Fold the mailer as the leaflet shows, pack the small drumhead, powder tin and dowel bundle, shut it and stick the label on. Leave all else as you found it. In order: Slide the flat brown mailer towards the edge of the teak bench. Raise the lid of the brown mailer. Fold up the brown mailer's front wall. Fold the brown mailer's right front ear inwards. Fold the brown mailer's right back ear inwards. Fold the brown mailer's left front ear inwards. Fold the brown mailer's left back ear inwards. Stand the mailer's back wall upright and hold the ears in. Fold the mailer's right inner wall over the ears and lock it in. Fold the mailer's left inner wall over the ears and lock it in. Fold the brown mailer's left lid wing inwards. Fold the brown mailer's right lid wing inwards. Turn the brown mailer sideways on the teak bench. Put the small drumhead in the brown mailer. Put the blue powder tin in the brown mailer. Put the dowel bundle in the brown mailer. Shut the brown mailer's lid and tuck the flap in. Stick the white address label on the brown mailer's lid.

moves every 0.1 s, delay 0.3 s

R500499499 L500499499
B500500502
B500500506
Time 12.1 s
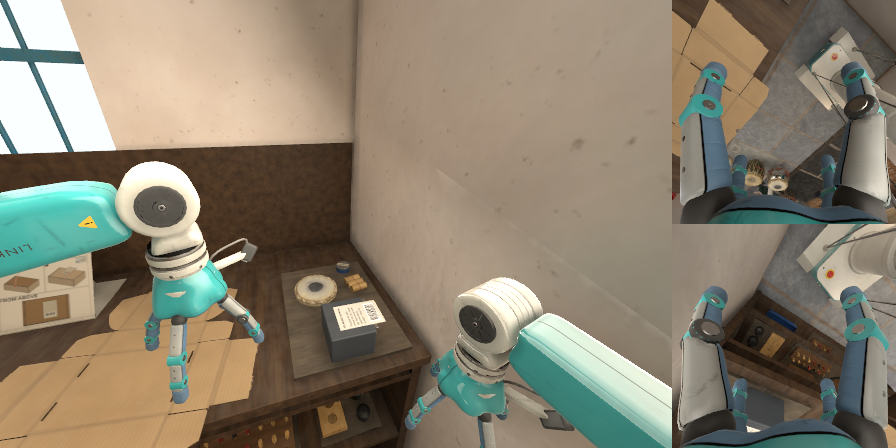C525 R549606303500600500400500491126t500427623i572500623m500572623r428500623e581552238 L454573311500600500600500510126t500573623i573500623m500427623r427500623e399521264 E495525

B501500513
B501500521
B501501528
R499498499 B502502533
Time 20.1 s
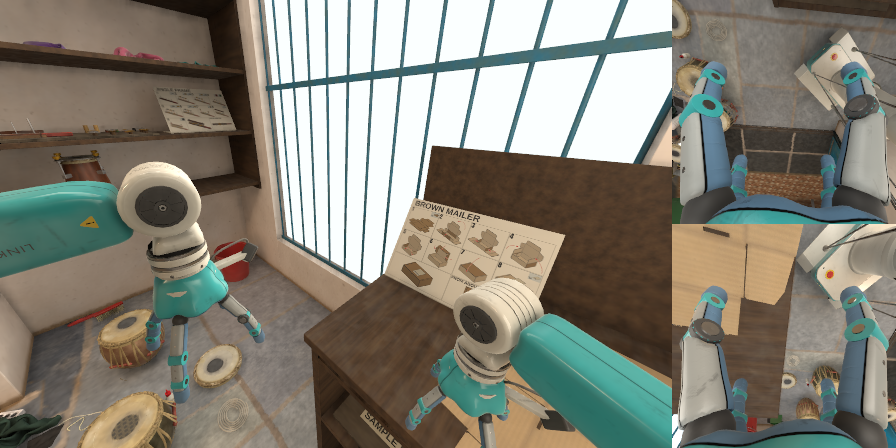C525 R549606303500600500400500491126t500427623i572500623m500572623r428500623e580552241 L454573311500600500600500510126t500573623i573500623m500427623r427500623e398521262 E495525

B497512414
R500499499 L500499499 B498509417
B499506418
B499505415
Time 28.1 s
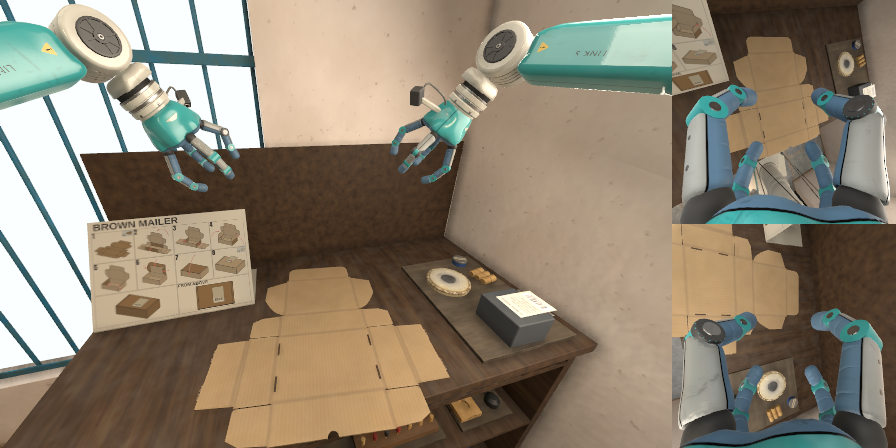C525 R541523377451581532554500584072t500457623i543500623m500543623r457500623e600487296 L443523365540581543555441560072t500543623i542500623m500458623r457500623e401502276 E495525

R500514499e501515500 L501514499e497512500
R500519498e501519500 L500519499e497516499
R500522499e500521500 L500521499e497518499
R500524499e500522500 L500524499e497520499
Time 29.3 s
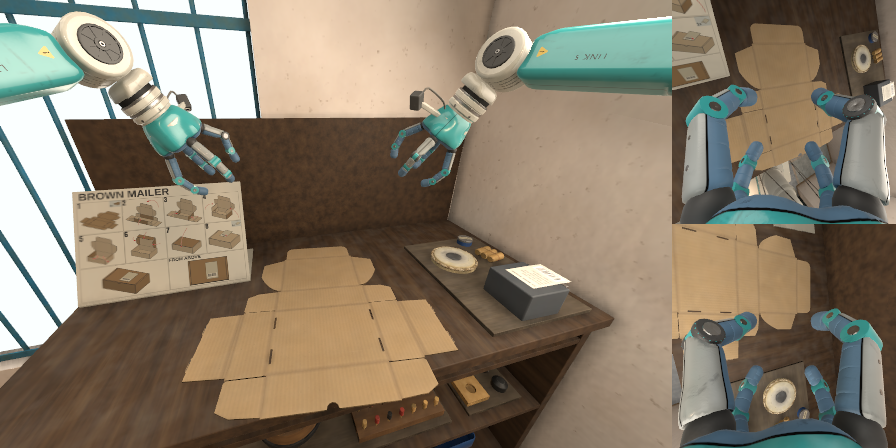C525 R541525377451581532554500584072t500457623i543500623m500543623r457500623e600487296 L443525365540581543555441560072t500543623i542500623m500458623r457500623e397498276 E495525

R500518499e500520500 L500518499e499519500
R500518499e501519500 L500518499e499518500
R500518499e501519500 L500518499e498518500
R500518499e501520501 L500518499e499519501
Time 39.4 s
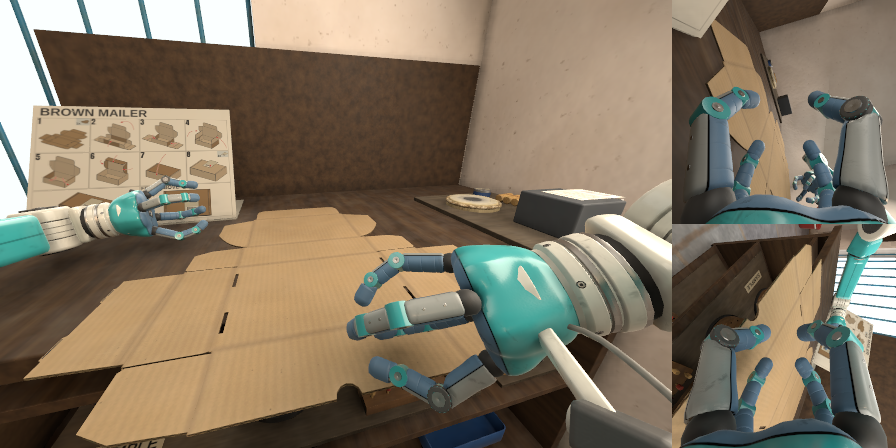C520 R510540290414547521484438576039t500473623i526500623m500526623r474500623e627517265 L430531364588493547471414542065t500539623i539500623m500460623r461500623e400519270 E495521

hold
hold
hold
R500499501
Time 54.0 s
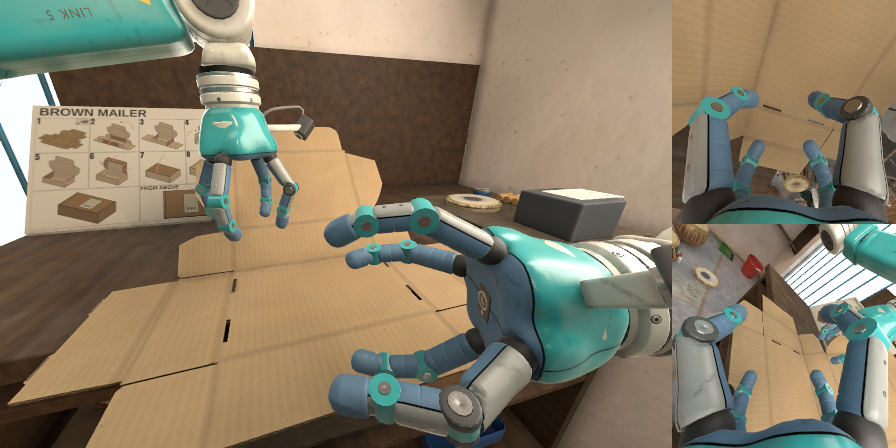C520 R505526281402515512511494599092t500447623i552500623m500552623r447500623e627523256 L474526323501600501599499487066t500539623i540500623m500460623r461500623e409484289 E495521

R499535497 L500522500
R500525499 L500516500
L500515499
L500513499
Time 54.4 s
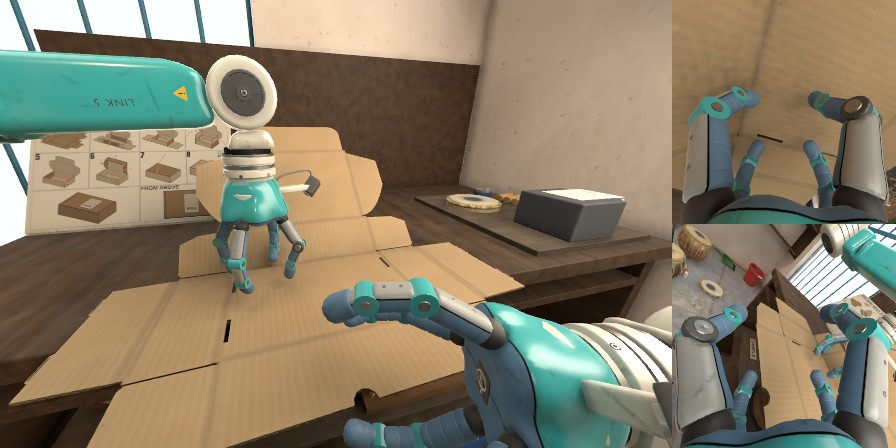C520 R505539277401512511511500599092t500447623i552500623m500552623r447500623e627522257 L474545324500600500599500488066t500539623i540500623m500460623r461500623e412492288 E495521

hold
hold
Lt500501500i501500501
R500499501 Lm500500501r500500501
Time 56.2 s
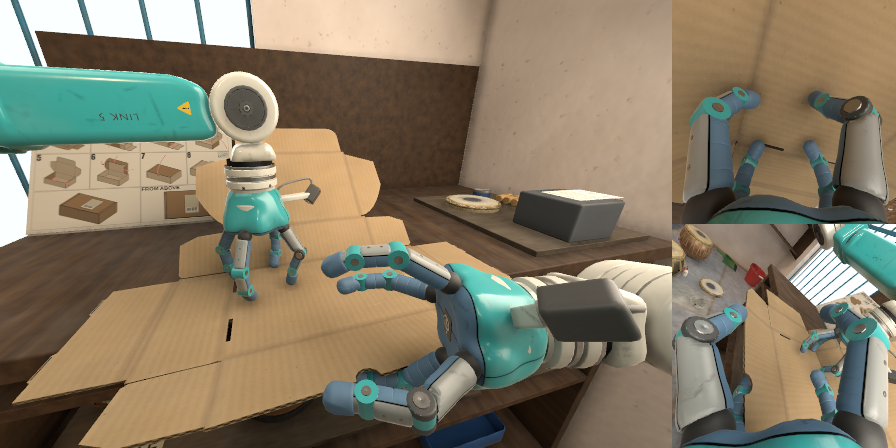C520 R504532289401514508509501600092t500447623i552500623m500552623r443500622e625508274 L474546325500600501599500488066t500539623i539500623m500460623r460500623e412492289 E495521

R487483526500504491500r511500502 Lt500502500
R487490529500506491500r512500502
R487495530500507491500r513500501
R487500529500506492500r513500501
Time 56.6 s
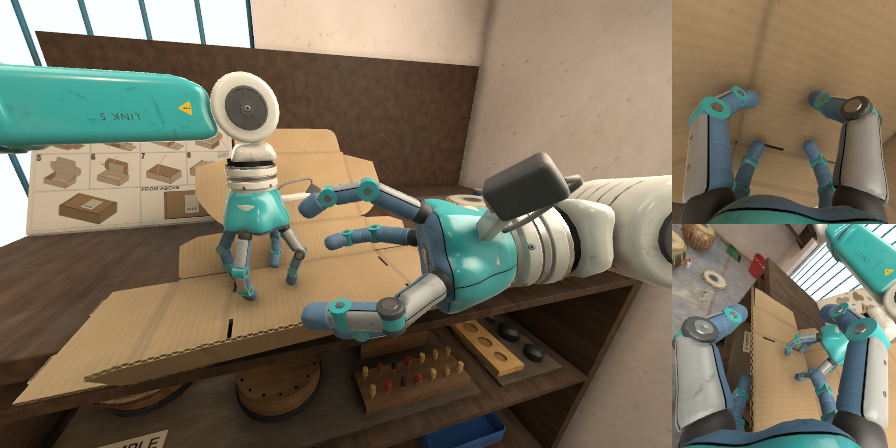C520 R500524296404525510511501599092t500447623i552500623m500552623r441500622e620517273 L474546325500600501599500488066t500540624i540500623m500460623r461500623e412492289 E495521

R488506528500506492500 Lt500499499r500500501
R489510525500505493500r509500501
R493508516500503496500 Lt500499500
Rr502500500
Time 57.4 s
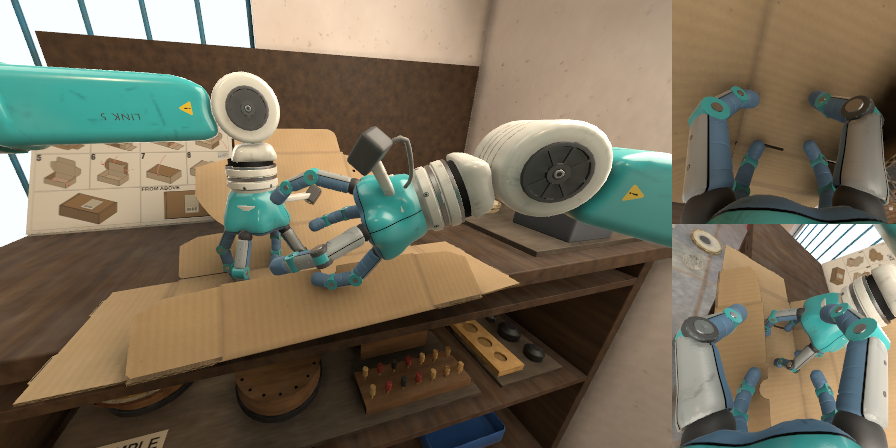C520 R493526310411541520522501598092t500447623i552500623m500552623r454500623e608519281 L474546325500600501599501488067t500540623i540500623m500460623r460500623e412492289 E495521

R501500500501500501500t500505500i497500500m500497500r505500500
R508494486502497506500t500513500i489500500m500489500 Lr499500501
R515489469503494511500i489500500m500489500 Lr499500502
R519495460502493512500t500501500i499500500m500499500r501500500
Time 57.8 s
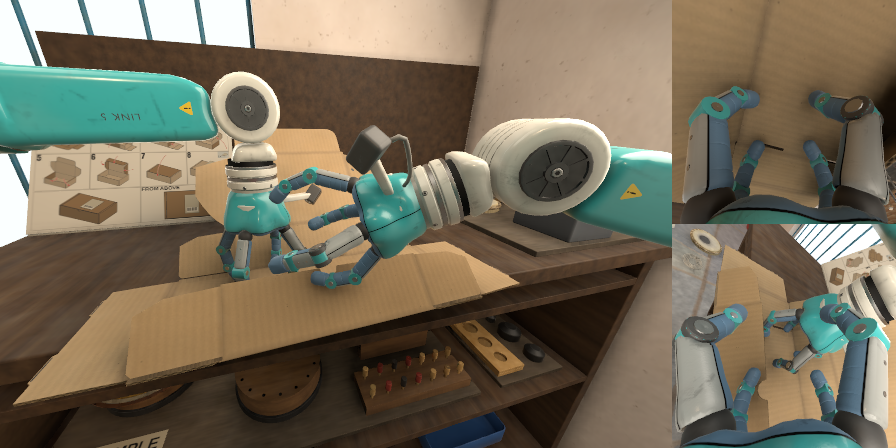C520 R493526310411540520522500598090t500448623i552500623m500552623r453500623e609519281 L474546325500600501599500488067t500540623i540500623m500460623r460500623e412492289 E495521

R519504460501493511500t500508499i485500498m500485498r516500498
R519508471499494508500t500520495i469500491m500469491r532500490 Lm500502501
R519507483496495504500t500532488i455500479m500455479r543500479
R519506490494496501500t500494501i509500501m500509501r488500502
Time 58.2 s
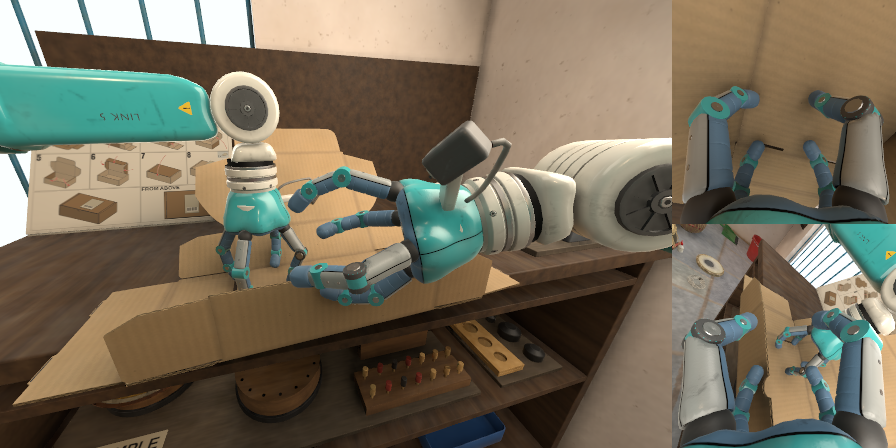C520 R499524297405527513514500599074t500457623i544500624m500544624r458500623e617519273 L474546325500600501599500488067t500540623i540500623m500460623r460500623e412492289 E495521

R520507494493498500500t500483505i524500508m500524508
R524506497491498499500e517488486
R526504499489497498500e515506473
R528503500488496498500e513510470
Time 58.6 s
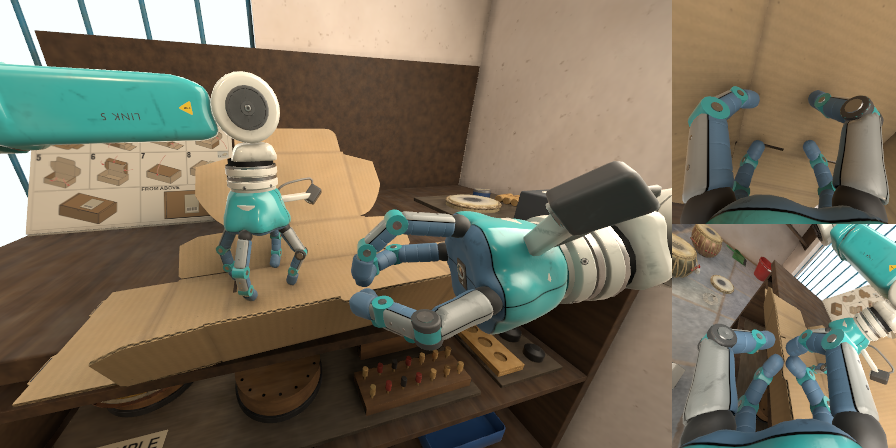C520 R508527289403522506507507600034t500473620i520500618m500520618r481500618e628510270 L474546325500600501599500488067t500540623i540500623m500460623r460500623e412492289 E495521

R534504501486496497500
R541506501483495497500
R545507506482496496500
R546507513482497495500m500502499 Lm500502500
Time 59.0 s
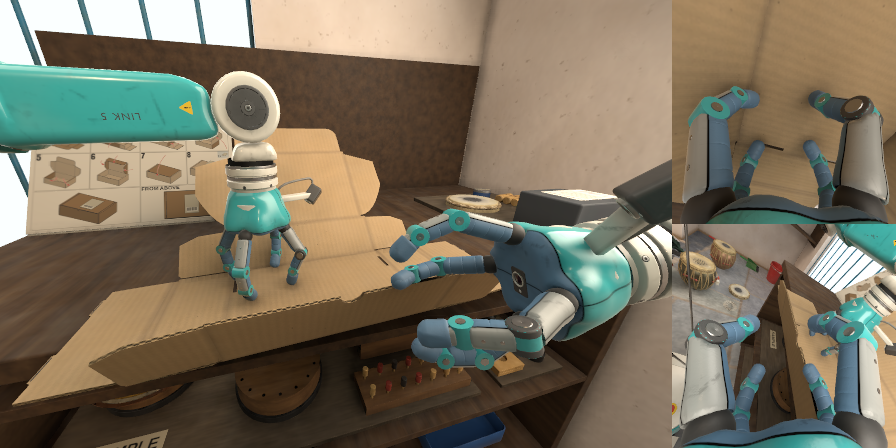C520 R522529288404526496503525597065t500460623i539500624m500539624r461500623e637508258 L474546325500600501599500488066t500540623i540500623m500460623r461500623e413492289 E495521

R544506519483498494500 Lr498500502
R542506523484498494500 Li502500502
R541506525484498493500m500501500
R540506526484498493500 Lr498500501
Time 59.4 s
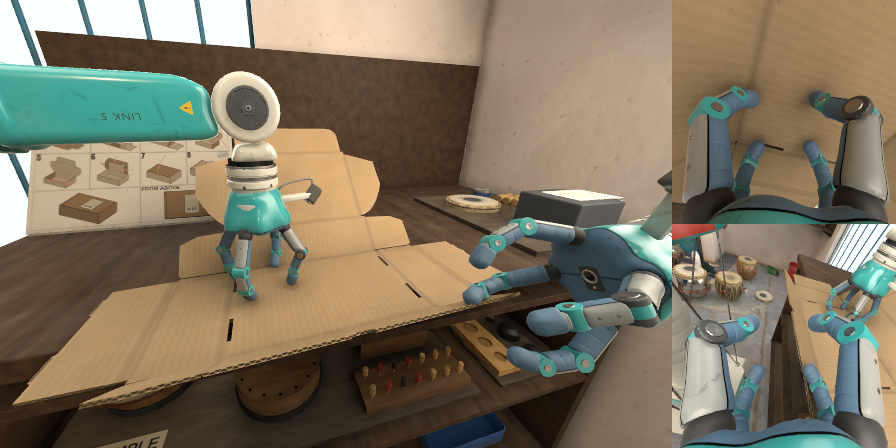C520 R539532292406530486501546589066t500460623i539500624m500539623r461500623e641504252 L474546325500600501599500488066t500540623i540500623m500460623r461500623e413492289 E495521

R528504529489499496500e494497517
R511503533495499500500e488506522 Lm500503500
R493504529m500499500
R482506520499500501500
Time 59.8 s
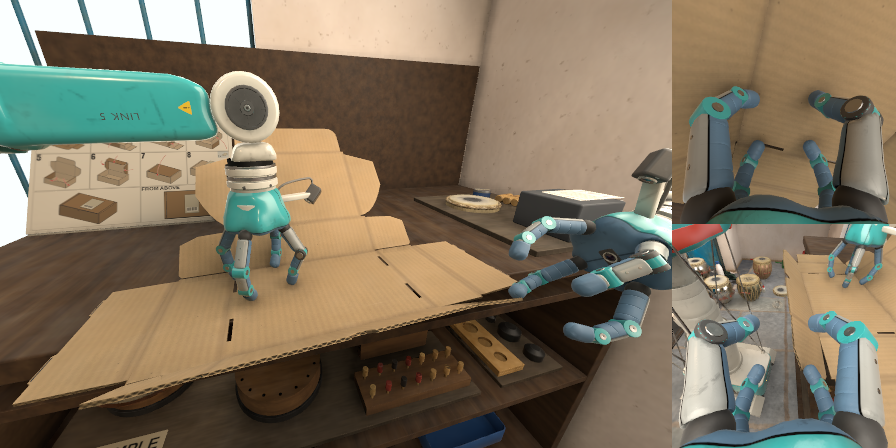C520 R557534304409533476504566575067t500460623i539500624m500540623r460500623e641499256 L474546325500600501599500488066t500540623i540500623m500460623r460500623e412492289 E495521

R477503513 Lr498500502
R475498512 Li503500501
R477492518500499500500
R481489525500498500500
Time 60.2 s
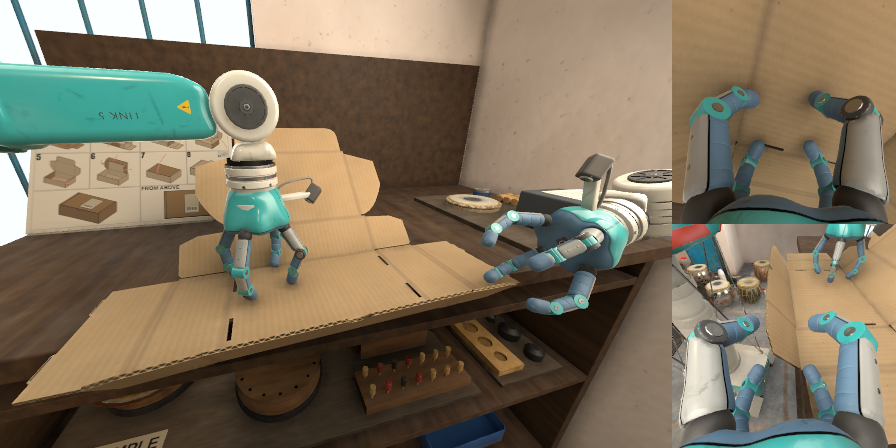C520 R552536313408531475503567574066t500460623i539500624m500540623r460500623e634504265 L474545325500600501599500488066t500540623i540500623m500460623r460500623e412492289 E495521

R480489528500497500500
R475491526501496499500
R470493519501495499500
R467494511500495499500r502500500
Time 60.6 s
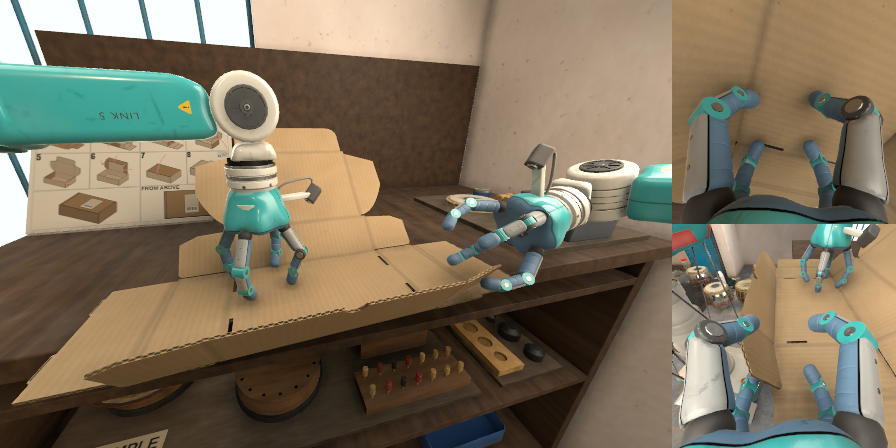C520 R544533321409531473501567574066t500460623i540500624m500540623r459500623e628506272 L474545325500600501599500488066t500540623i540500623m500460623r460500623e412492289 E495521

R465496502500495499500
R465497495500495499500r502500501
R468501486501495499500e486501509
R472504480501495500500e492502504
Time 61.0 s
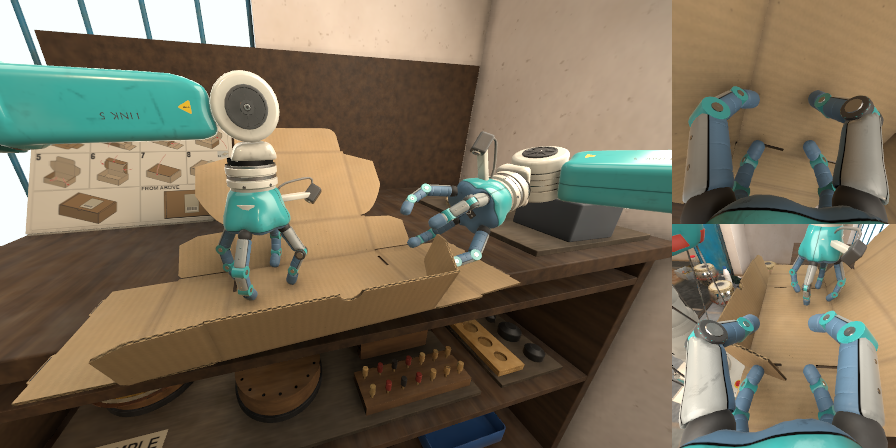C520 R529530327412533465495567574066t500460623i540500624m500540623r459500623e614506285 L474545325500600501599500488066t500540623i540500623m500460623r460500623e412492289 E495521

R482504483500496500500r502500500e495503502
Rr501500500e498503500
Lr497500502
hold
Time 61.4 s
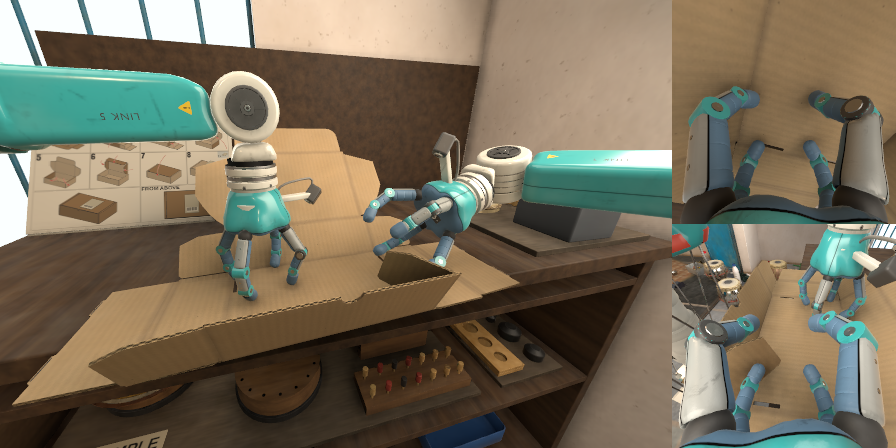C520 R518531321415533460491566574066t500460623i540500624m500540623r461500624e610507287 L474546325500600501599500488066t500540623i540500623m500460623r460500623e412492289 E495521

Rr499500500
hold
Rr498500500
R500501500
hold
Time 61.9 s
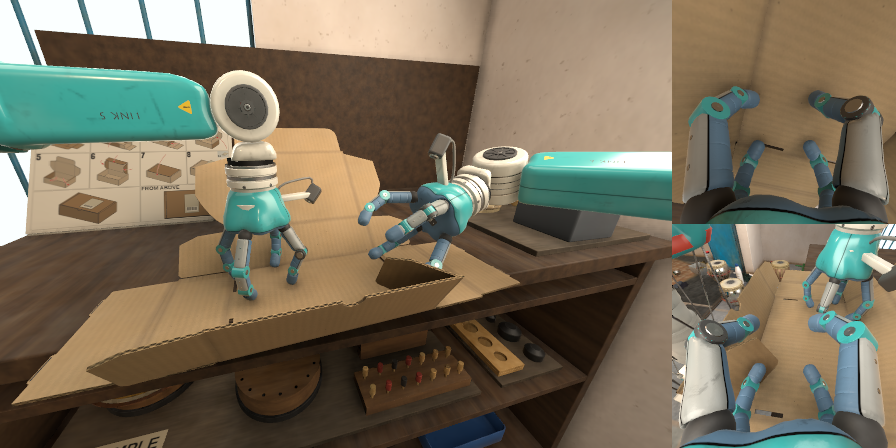C520 R518531320415534459490566574066t500460623i540500624m500540623r462500623e610507288 L474545325500600501599500488066t500540623i540500623m500460623r460500623e412492289 E495521

Rr497500500
Lm500504500
hold
hold
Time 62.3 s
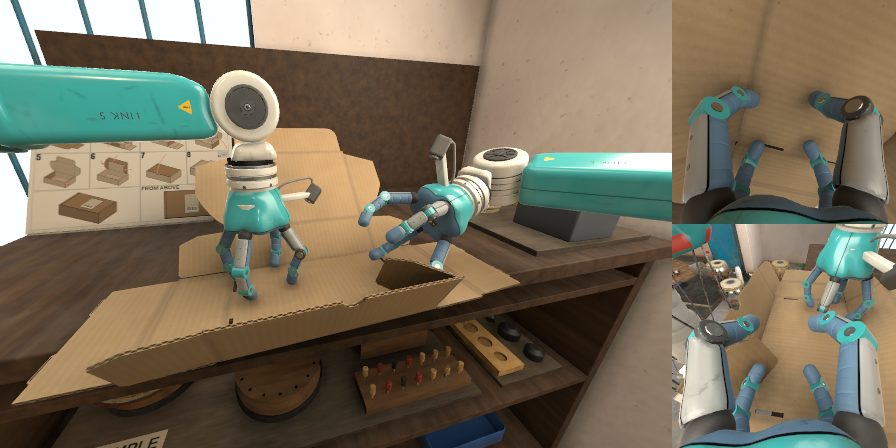C520 R518532319415534459490567574066t500460623i540500624m500540623r461500623e610507287 L474545325500600501599500488066t500540623i540500623m500460623r460500623e412492289 E495521

R496506488500498500500
R493511477500496499500
R494508482500496499500
R499502496500499500500
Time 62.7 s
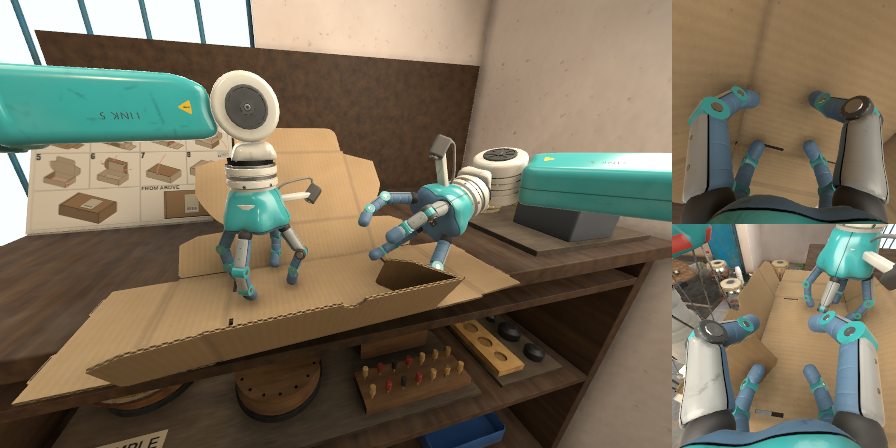C520 R517533318416534458490566574066t500460623i540500624m500540623r461500623e610508287 L474546325500600501599500488066t500540623i540500623m500460623r460500623e412492289 E495521

R505495512500502501500
R513490526500505501500
R522488532500507501500
R531491531499507501500
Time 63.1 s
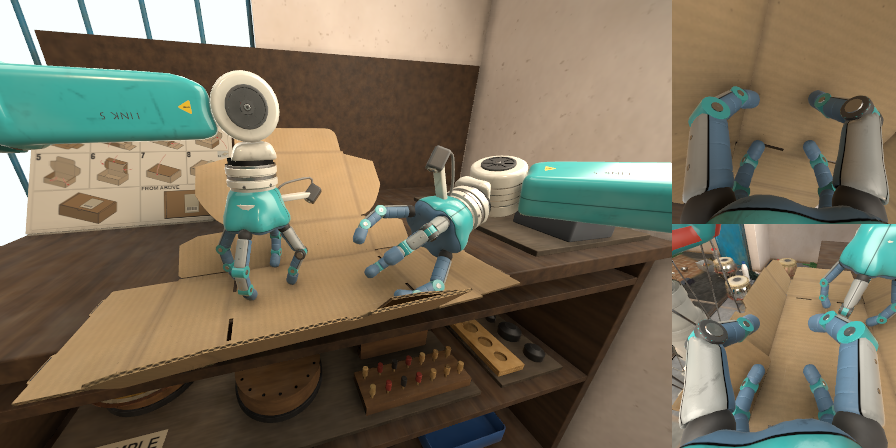C520 R516535314417534456488566574066t500460623i540500624m500540623r460500623e610509286 L474545325500600501599500488066t500540623i540500623m500460623r460500623e412492289 E495521

R543497529499507501500r501500500
R549501529499509501500r501500500
R538504538500517501500
R520505549500525501500e504499497 Lr496500502
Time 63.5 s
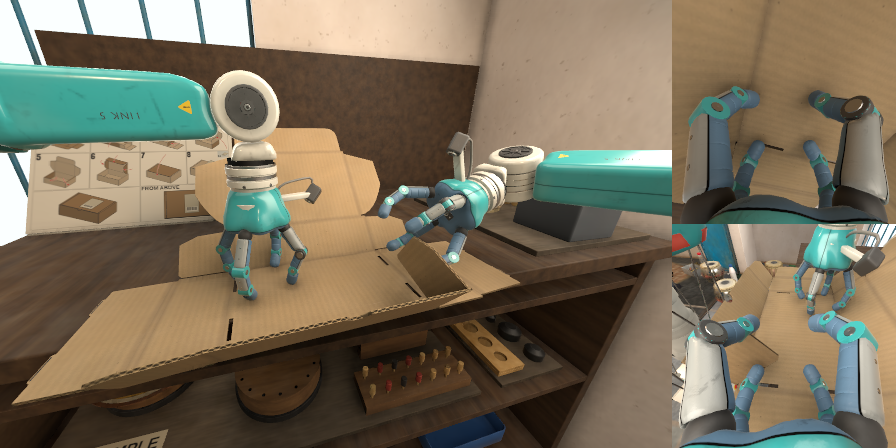C520 R530531328412533465495567574066t500460623i540500624m500540623r459500623e613506286 L475545325500600501599500488066t500540623i540500623m500460623r460500623e412492289 E495521

R509507553500526501500
R504508550500522500500
R495510540500513500500
R486511528500505500500
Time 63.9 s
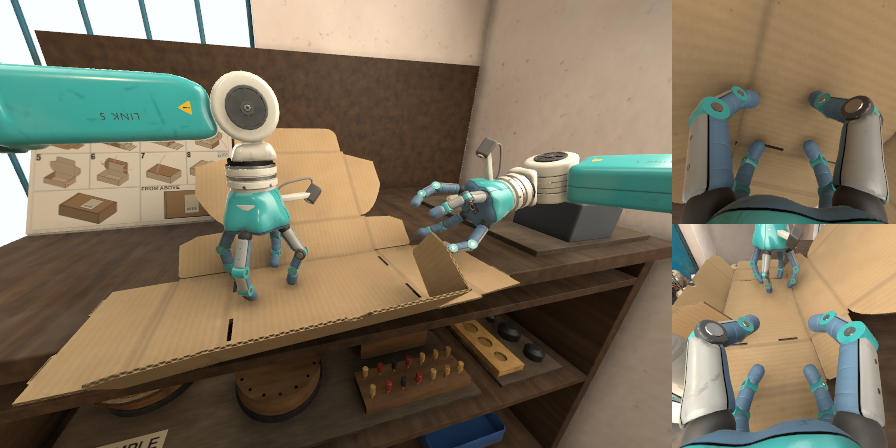C520 R541533348405531493517567572066t500460623i540500624m500540623r460500623e615506284 L474546325500600501599500488066t500540623i540500623m500460623r460500623e412492289 E495521

R477509510
R475505493
R484495480
R495485473
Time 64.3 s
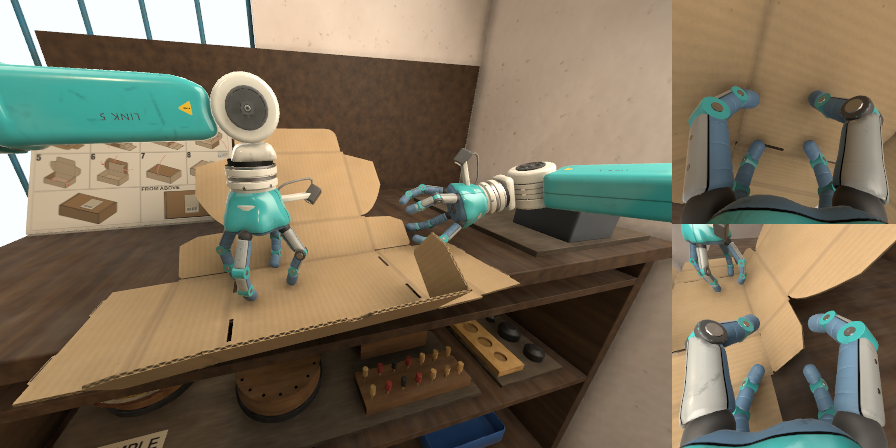C520 R537537360405531504525567570066t500460623i540500624m500540623r460500623e608507289 L475546325500600501599500488066t500540623i540500623m500460623r460500623e412492289 E495521

R498481470
R494483469500499500500
R487486471
R480489475e509494496
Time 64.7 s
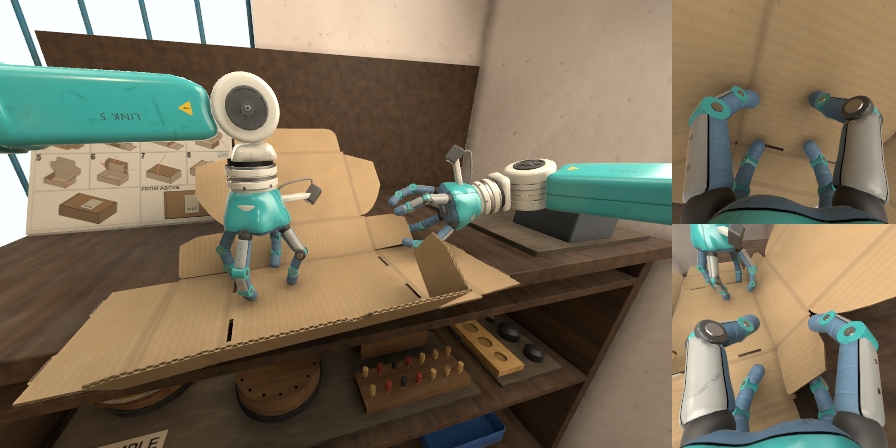C520 R532533349405531505526567570067t500460623i540500624m500541623r460500623e615508284 L474546325500600501599500488066t500540623i540500623m500460623r460500623e412492289 E495521

R472493481499498501500e499496503 Li504500501m500503500
R467497488
R465503495m500498501
R467508503500499500500
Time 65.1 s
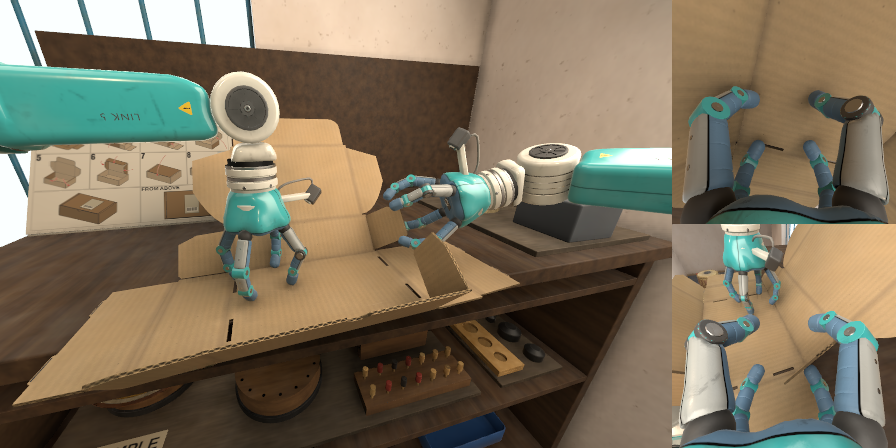C520 R525529339405531504525567570067t500460623i540500624m500541623r460500623e620506281 L474546325500600501599500488066t500540623i540500623m500460623r460500623e412492289 E495521

R471515510
R476519513500499500500m500498500
R486513509
R495504504
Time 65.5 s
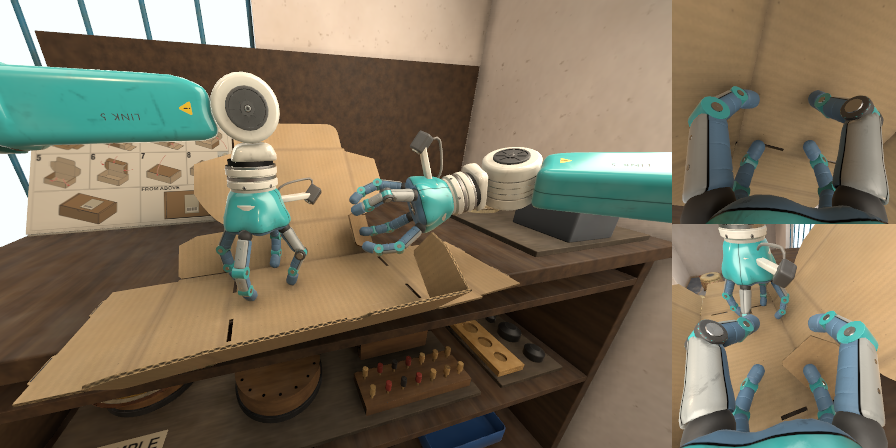C520 R510532339405531502523567570065t500460623i540500624m500539624r460500623e610508287 L474546325500600501599500488066t500540623i540500623m500460623r460500623e412492289 E495521

Rm500501500
R500500501
R503499502m500502500 Li504500502
R516496504500499500500
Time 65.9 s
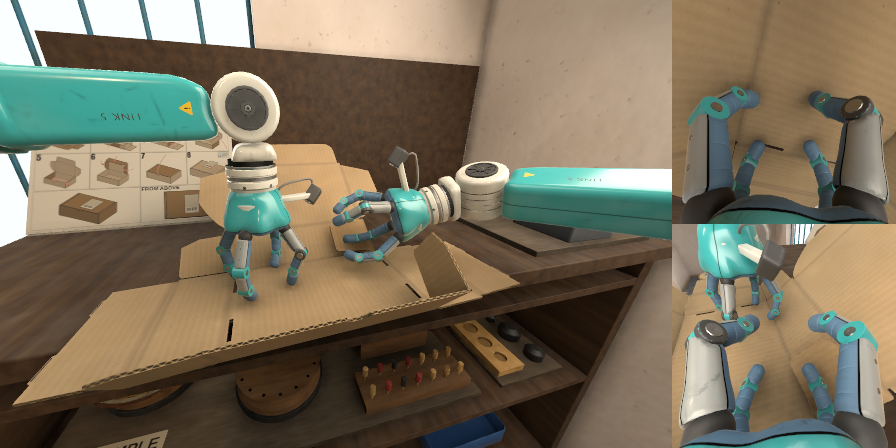C520 R506535341405531501523567570064t500460623i540500624m500538623r460500623e605511288 L474546325500600501599500488066t500540623i540500623m500461623r460500623e412492289 E495521

R530492507500498500500
R536491510m500502500 Lr495500502
R535492513 Lm500502500
R534491514
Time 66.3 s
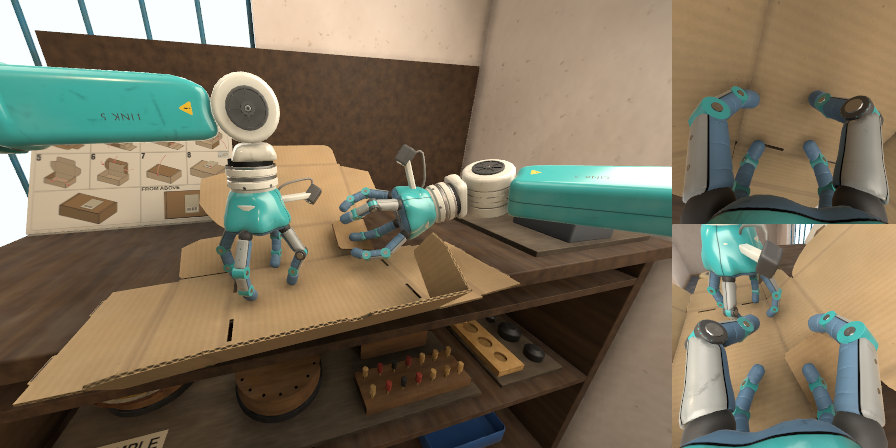C520 R511534342405531501522567571065t500460623i540500624m500538623r460500623e607510288 L475546325500600501599500488066t500540623i540500623m500461623r460500623e413492289 E495521

R532489513500499498500
R523486505501494492500
R513483495503490485500 L499510497499501500500m500501500
R509482490504488480500 L498492495500505499500
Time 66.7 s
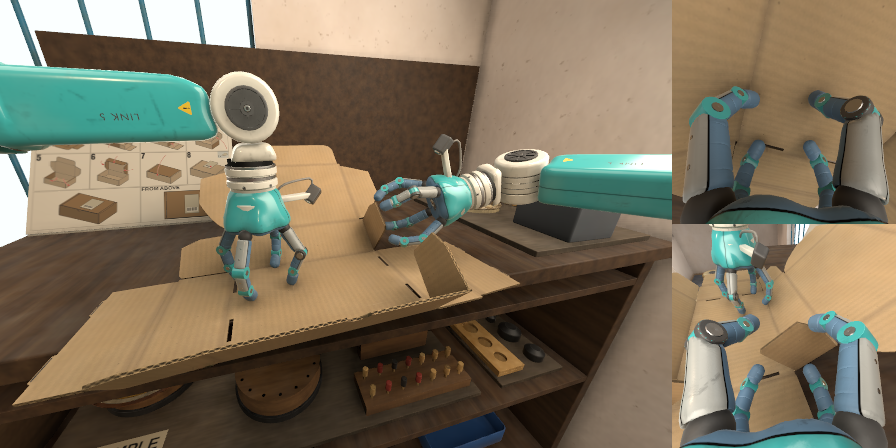C520 R527530347405532499522567571066t500460623i540500624m500540623r460500623e613506286 L474546325500600501599500488065t500540623i540500623m500461623r460500623e412492289 E495521

R509483489504488479500 L497472493501511497500
R509482488504487480500 L495459490503519494500i500500499m500499500r500500499
R509481487504487481500 L491461485505524490500i497500499r503500499
R508482487504488480500 L485470484508518481500i497500499r504500499
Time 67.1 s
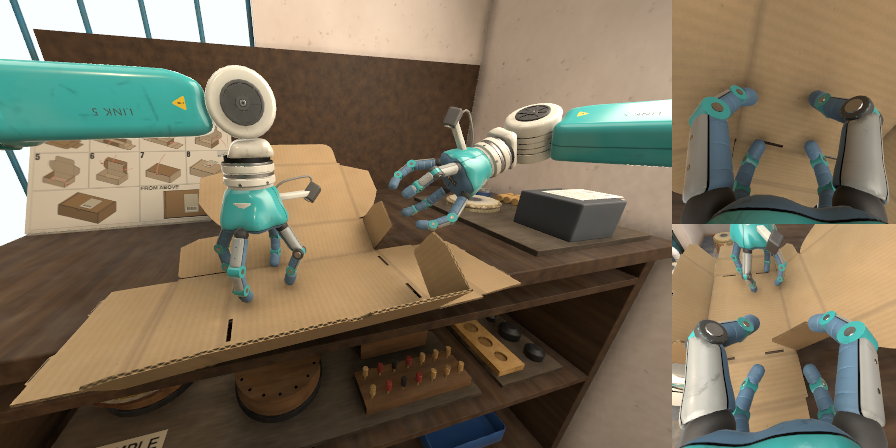C520 R532524344415552488525558577066t500460623i540500624m500540623r460500623e615496288 L474543324501600501599499483065t500540623i543500625m500462623r457500625e411492288 E495521

R505484488504488480500 L479478483509509473500r502500499
R490489489507489479500e483470513 L475481482509504470500
R475496490511490479500e474474516 L475483482509503469500
R467499490512491478500 L475487479509503469500
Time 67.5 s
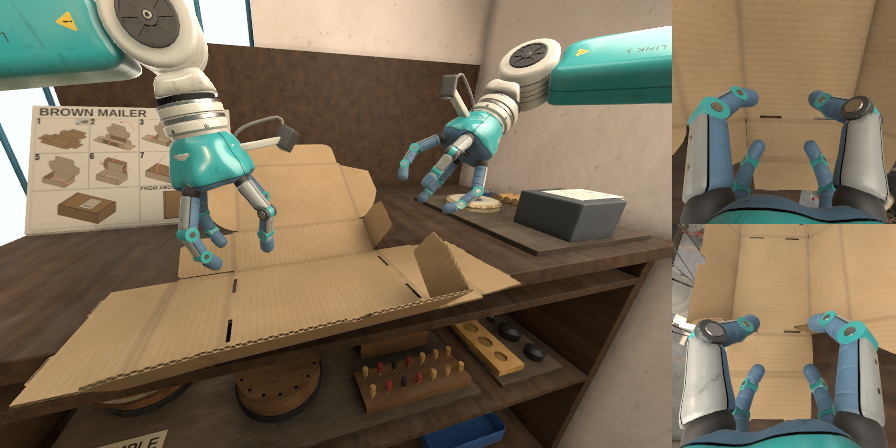C520 R537517338440577478525544586066t500460623i540500624m500540623r460500623e613479293 L469528317529595510587478455066t500540623i541500624m500461623r460500624e391489279 E495521

R466500490512492478500 L475492474508504470500
R468501490512492479500 L475502464506506473500
R470501491512492481500 L475509456505507476500
R475508493510493484500 L477513452505507478500
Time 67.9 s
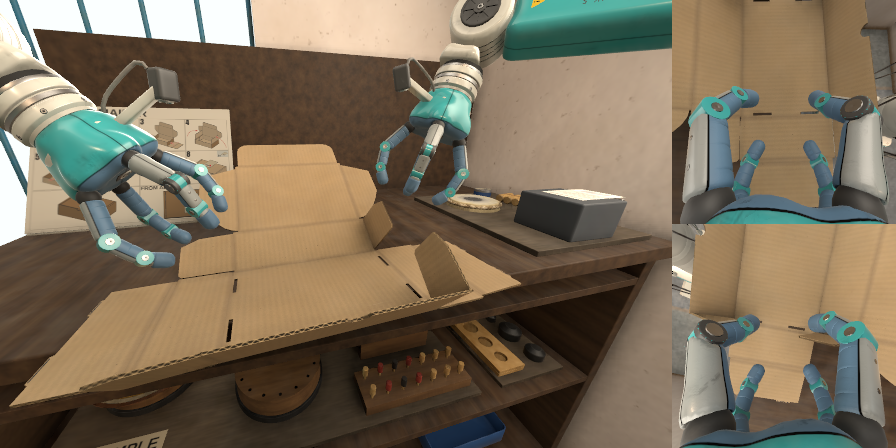C520 R525516335471595486524522595066t500460623i540500624m500540623r460500623e599469301 L459522308567571519568450446066t500540623i540500624m500461623r460500623e368496253 E495521

R479518496507494487500 L478515453504507479500
R486532499505497491500 L483512464503506483500
R493547502 L492506482
R498551504
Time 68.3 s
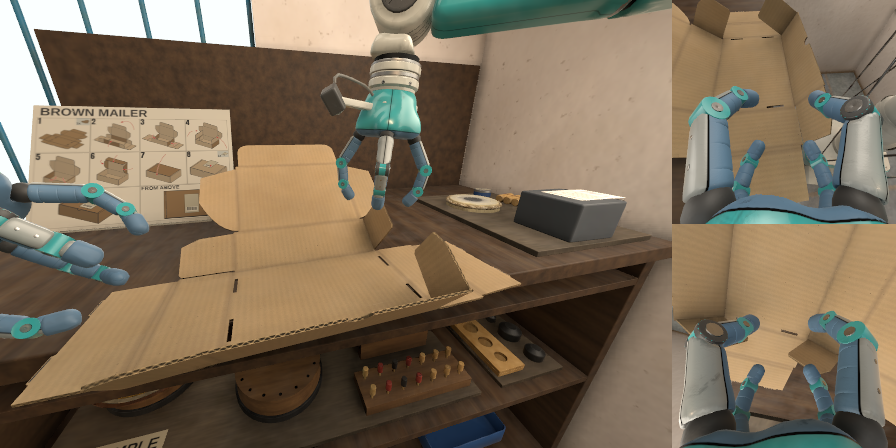C520 R515521333496600498516502599066t500460623i540500624m500540623r460500623e582465305 L449526289588544515543436436066t500540623i540500624m500461623r460500623e360504222 E495521

R499542504 L501500499500500500500
R499529501 L500499499
R500519499500499500500
R501515500
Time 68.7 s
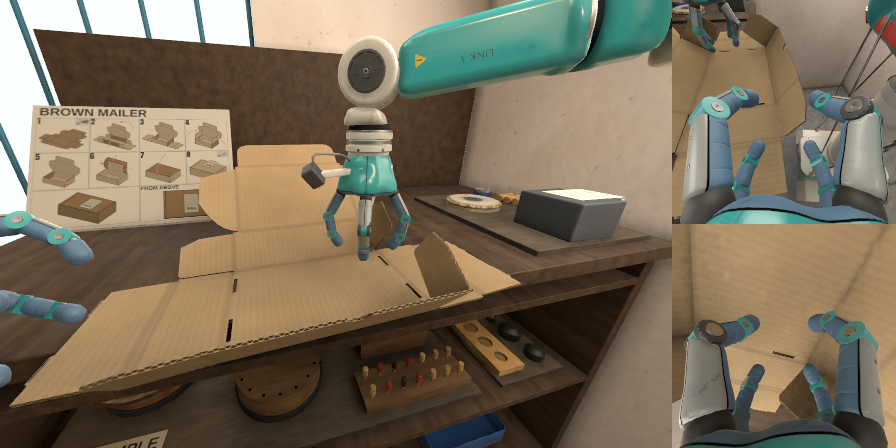C520 R513540334500600500516500599066t500460623i540500624m500540623r460500623e577475305 L447528284592537514536434434066t500540623i540500624m500461623r460500623e360507215 E495521

R500514500
R501515499i501500500
hold
hold
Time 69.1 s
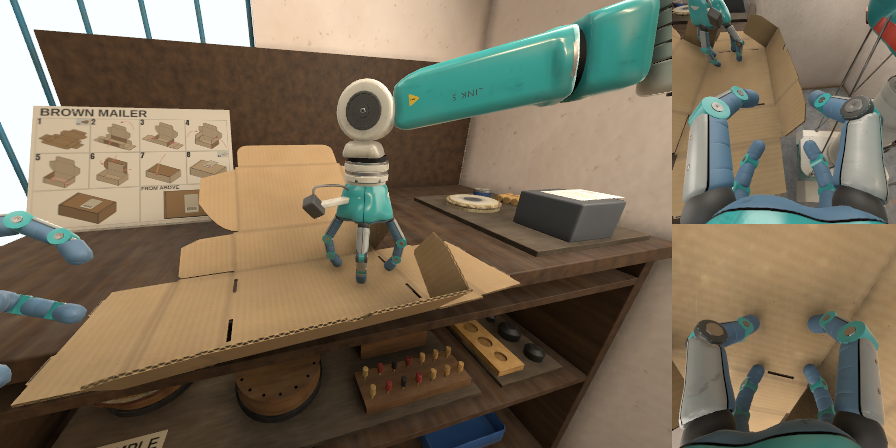C520 R512546335500600501515499599066t500460623i539500623m500540623r459500623e577478306 L447528285592537514536435434066t500540623i540500624m500461623r460500623e360507216 E495521

Ri502500501
Rr502500501
Rt500500501 L500500502
hold
hold
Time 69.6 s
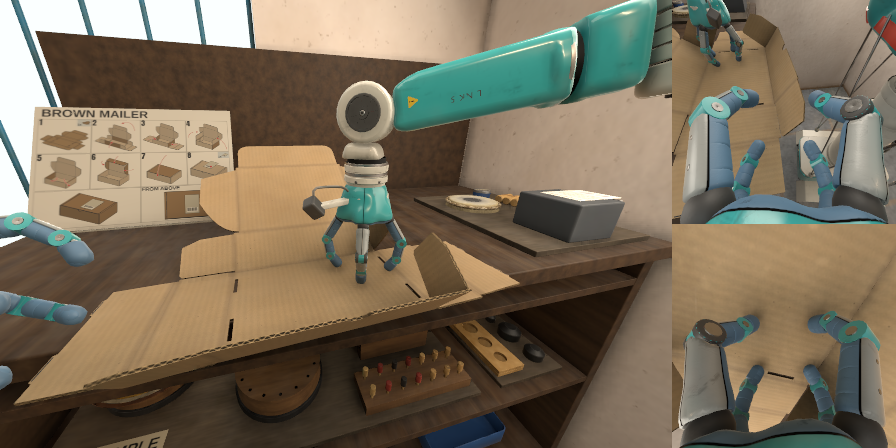C520 R512546335500600500515500599066t500460623i539500622m500540623r459500623e576478306 L447528285592537514536435434066t500540623i540500624m500461623r460500623e360507216 E495521

hold
Ri503500502m500500501 L511511497500500496500
R501514499r503500502 L522522495501500493500
R501513499 L530522500
L531514509500501498500
Ri504500501r503500501 L520500521
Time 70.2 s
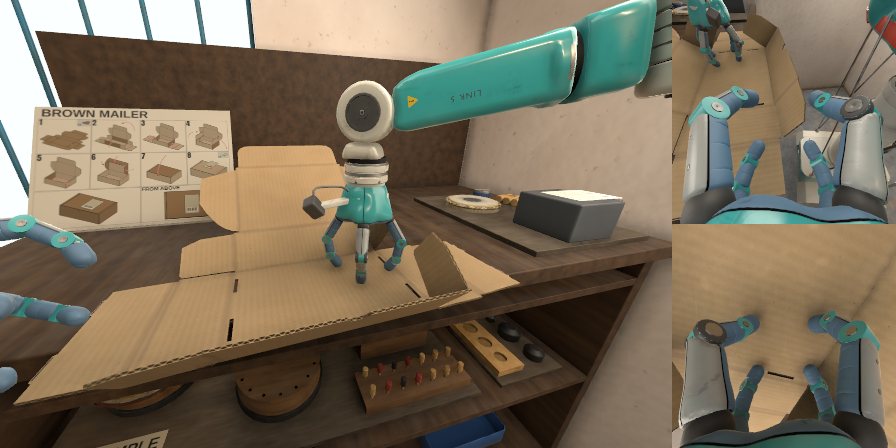C520 R512546335500600500515500599066t500460623i539500623m500540623r459500623e576478306 L450531284593534514534433434066t500540623i540500624m500461623r460500623e363514215 E495521

L506489531
L500487536500500501500
L501489538r501500500
R501513499i505500502 L508491537500501501500
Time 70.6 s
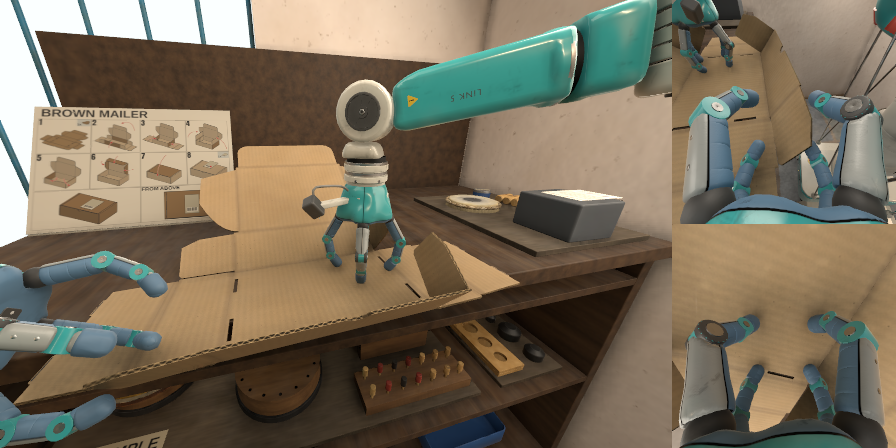C520 R512546335500600500515500599066t500460623i539500623m500540623r460500623e576478306 L460535289594530513531433433066t500540623i540500624m500461623r460500623e368520225 E495521

L517493534499501501500
Rr504500501 L527495527r503500500
L533497518500500501500e516499532
L536500508500501502500r503500500e515500526
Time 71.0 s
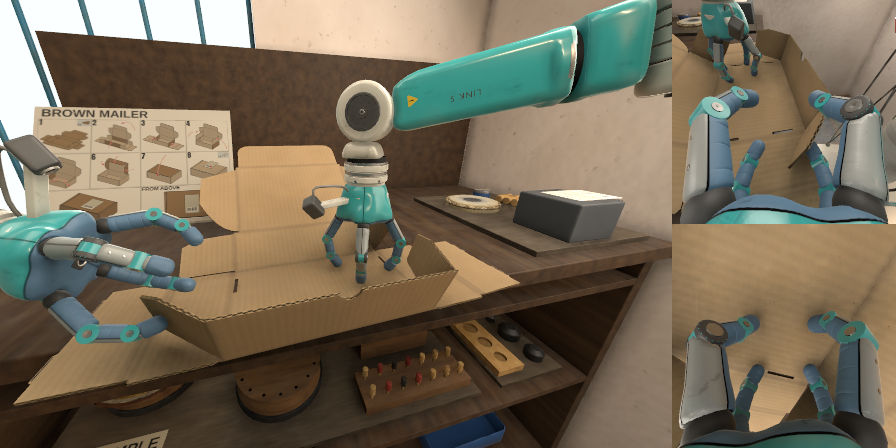C520 R512546335500600500515500599066t500460623i539500623m500540623r460500623e576478306 L462531303594531512531433433066t500540623i540500624m500461623r459500623e371520236 E495521

Ri506500501m500500499 L536504500r503500500e516503519
L534509490
L528512483500501501500
L516509487
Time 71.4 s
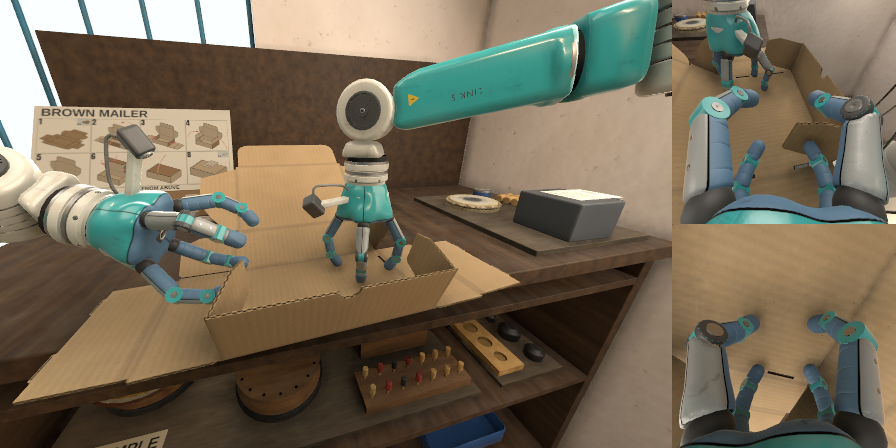C520 R512546335500600500515500599066t500460623i539500623m500540623r460500623e576478306 L477530310594533511532433433066t500540623i540500624m500461623r460500623e380520252 E495521

Ri507500501 L504502497500500500500r499500500
L488495508
Rr505500500 L475490515500499499500r498500500
L465490514500499499500
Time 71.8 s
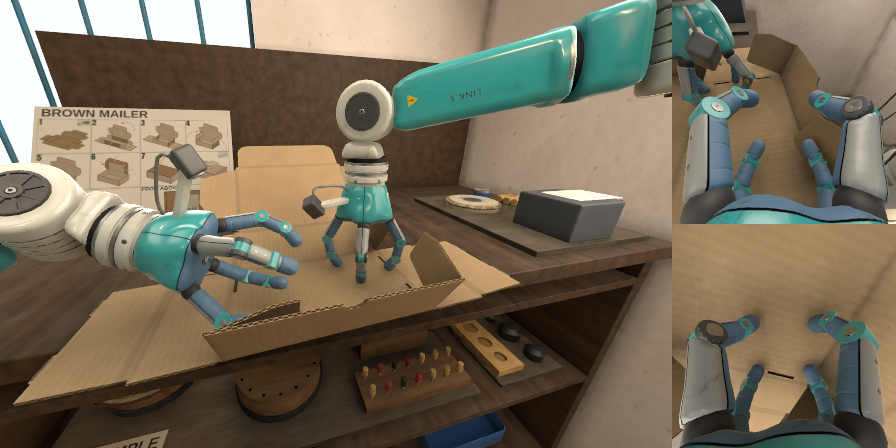C520 R512546335500600500515500599066t500460623i539500623m500540623r460500623e576478306 L486534305593534510531434432066t500540623i540500624m500461623r463500623e383522253 E495521

Rt500499500i507500502m500500501 L458492509500499499500r498500500
L450496500500499499500
Ri508500502 L445501496500497499500
L447504509500488499500
